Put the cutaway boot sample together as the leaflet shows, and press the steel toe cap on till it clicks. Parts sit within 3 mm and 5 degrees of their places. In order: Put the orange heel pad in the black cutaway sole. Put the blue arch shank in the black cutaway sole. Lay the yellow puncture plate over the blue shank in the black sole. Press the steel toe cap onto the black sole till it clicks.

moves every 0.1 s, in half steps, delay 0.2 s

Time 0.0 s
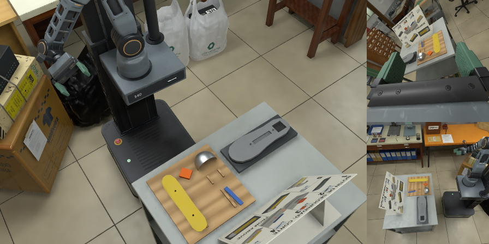C555 R395736463560513421424541449094e421673529

hold
B500500502
B501500507
B502500515
B503500522
B504500529
B504500536
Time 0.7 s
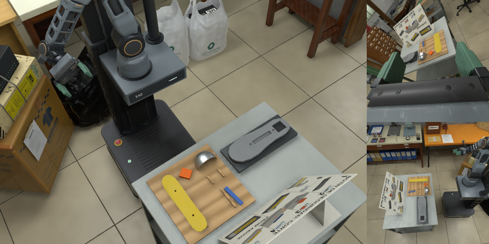C555 R399737461563513423426541446094e422673528

R503500499 B505500542
B506500548
B507500553
B508500559
B509500564
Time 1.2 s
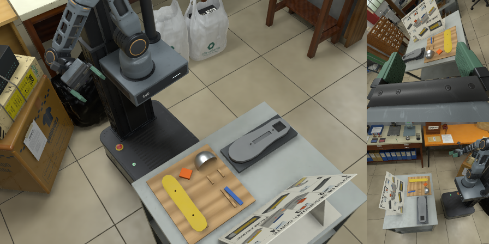C555 R413737456573513433435541436094e426673526

B509501569
B509501573
B510501575
B510501578
B510501581
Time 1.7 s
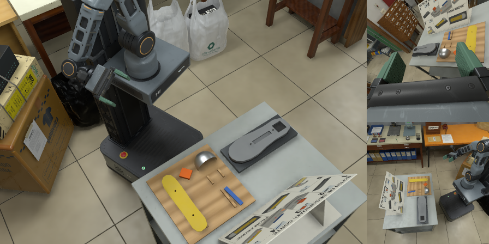C555 R442736452589512456455541420094e436673523

B511501583
B511501583
B511501584
B511501584
B511501583
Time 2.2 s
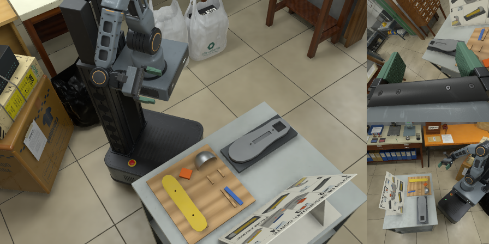C555 R474737458598513486482541410094e446673523

B510501582
B510501580
B510501577
B510501573
B509501570
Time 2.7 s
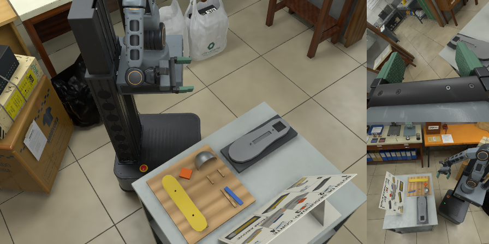C555 R500736471598512514508541409094e455673525

B508501566
B508501561
B508501555
B507501549
B505501544
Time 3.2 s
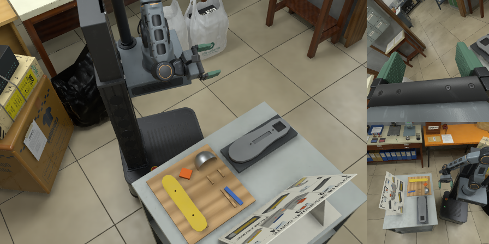C555 R521737490591513540532541414094e463673530

B504501538
B504501532
B503500524
B502500517
R499500497 B502500511
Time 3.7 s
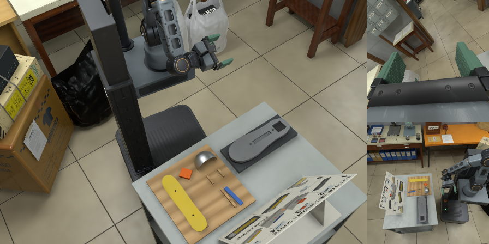C555 R530737502585513552543541420094e467673534

hold
R500500500
hold
hold
hold
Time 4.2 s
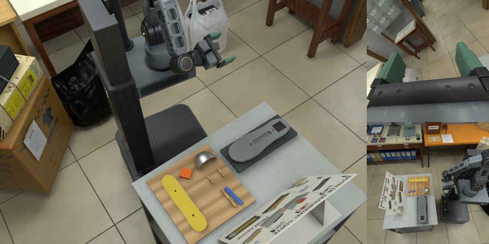C555 R530736503584512554545541420094e467673534

R495502485497506501484
R488506468494512504500
R481514451491518507500
R477522439490522509500
R471532426489524513500
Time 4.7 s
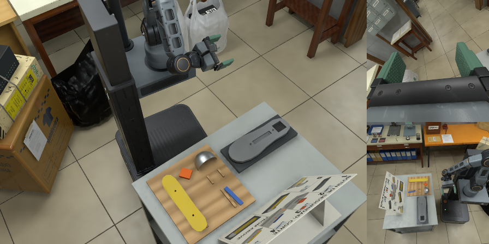C555 R529738498586516548539539417091e467673534

R467542419490526518500
R466548416490524518500
R466552416491522518500
R466554416491522520500
R465556418491520520500
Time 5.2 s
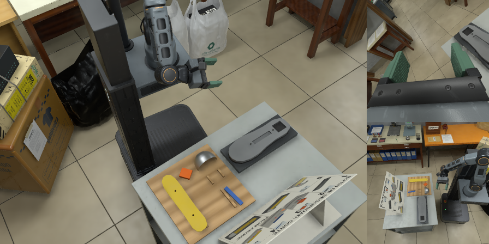C555 R519749475591533524512534407078e466675524

R465558420491518520500
R465560420491516520500
R466560420488514521500
R466560420488512521500
R466560422488512521500
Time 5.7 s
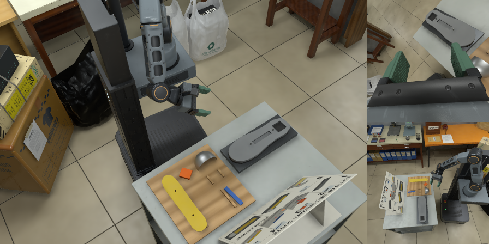C555 R511764455587549507493527404078e465679512

R466562422488512521500
R466562422489510519500
R465564424489510519500
R466568427488510521500
R470568430488508521500
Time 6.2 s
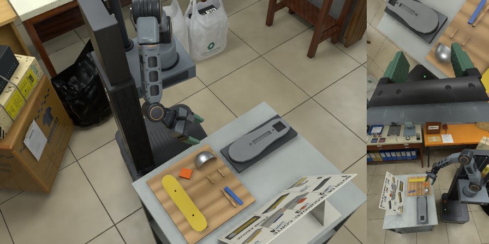C555 R500782431575566492478513403078e463690495

R473566439489506519500
R478560454492504516500
R485548471495504513500
R493536483497502509500
R498520493
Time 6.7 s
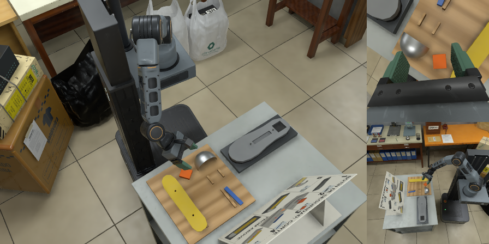C555 R494798417563576483472502404078e462701485

hold
R500500500
hold
R501502498500502500472
R495512496500504500500
R491526495500504500500
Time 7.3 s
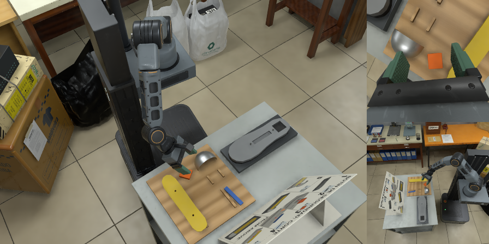C555 R493801416562577482472500404078e463703483

R490546492500506500500
R492558493
R496556499500504500500
R498544499
R500530500
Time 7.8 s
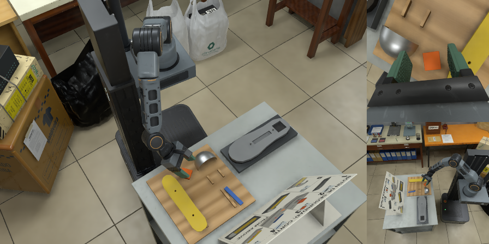C555 R491812414561577480468501405057e462710478

R500522500
R500514500
R499508502
hold
R500500500
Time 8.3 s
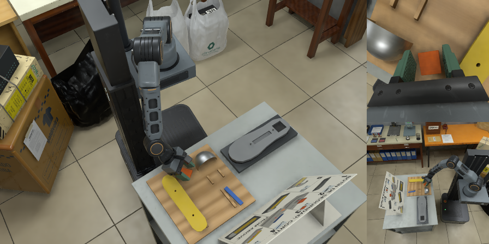C555 R491819414561577479467500406050e462714476

hold
hold
R500500500500500500478
hold
hold
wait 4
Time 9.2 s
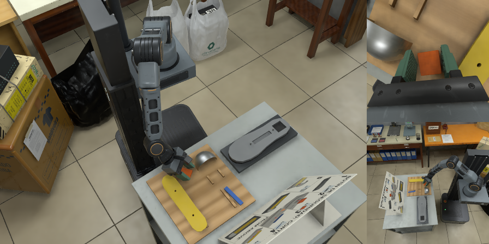C555 R491819414561577479467500406041e462714476

hold
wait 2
R502488501497500501500
R504472501496498501500
R514456507496496499500
R525444513496492499500
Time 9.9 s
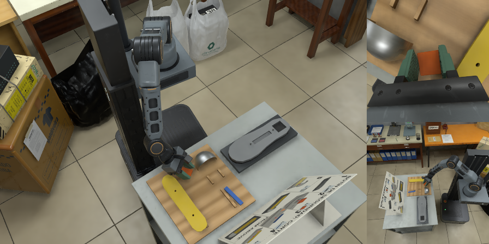C555 R492816414561576478467499406039e462712477

R543434523496488499500
R557430531496484499500
R567432534498482499500
R571440538498480499500
R575448541498478499500
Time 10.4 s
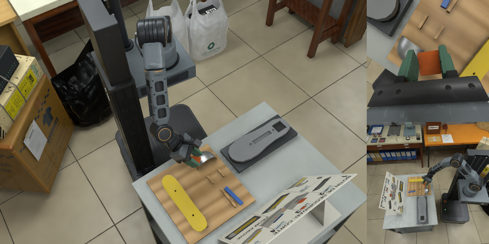C555 R502801420563575481477496403039e466702484

R578452542497478497500
R582458544499478497500
R583464546498476499500
R583470546498474499500
R585476547499474497500
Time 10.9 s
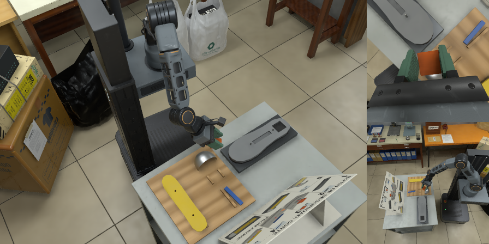C555 R526786433566575495500493400039e476692495

R587482548499474497500
R586486549500474500500
R586492549500474500500
R586500549500476500500
R586508549500476500500
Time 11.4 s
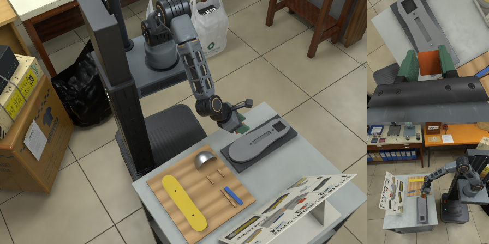C555 R550782447566574511524492403039e487692499

R586514549502476501500
R583524546502476501500
R581532546501476503500
R576544544503478503500
R568554541503482503500
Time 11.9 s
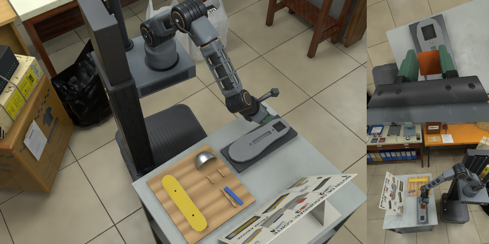C555 R573787460560575526546494411039e500699499

R555560532503486503500
R538558524503488503500
R523550514503492503500
R513536507503496503500
R505518504
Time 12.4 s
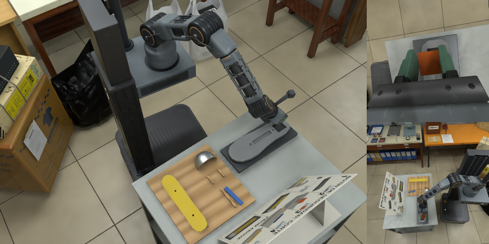C555 R586802468553576536558499418039e512713497

hold
hold
hold
R504502495506502500500
R508504490511504498500
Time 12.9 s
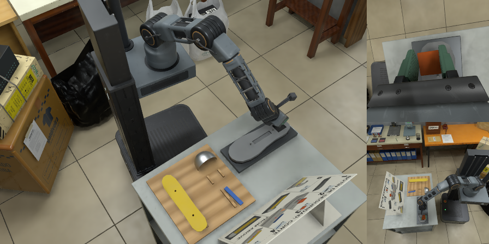C555 R587804469553576537558500419039e513715497

R508510488514506496500
R508512490515506495500
R504518495511504498500
R501522496507502498500
R501516498
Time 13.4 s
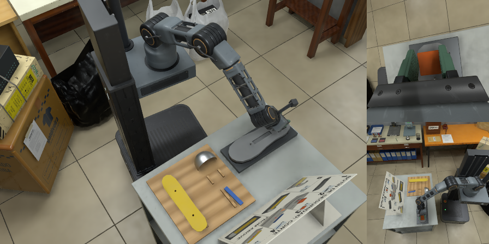C555 R589807466556570544555508417039e514722493

R501510498
R499504496
R499502491
R498502493497500501500
R499502497493500502500
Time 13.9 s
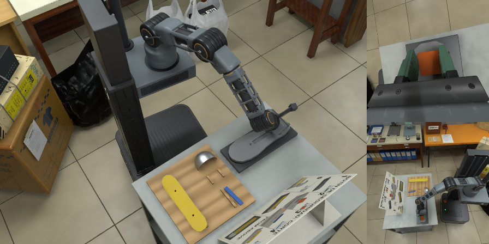C555 R589810465556569544555509417039e514725492

R499504497489500502500
R498506499486500504500
R499506502486500504500
R499506502489500502500
R499504502493500502500
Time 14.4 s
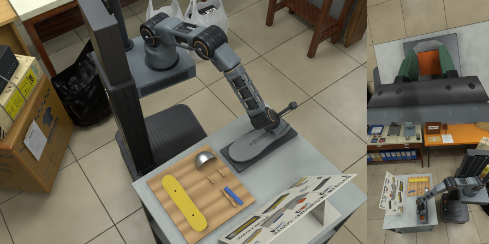C555 R589811466555575538555502416039e514722494

hold
hold
R500500500500500500514
R500500500500500500511
hold
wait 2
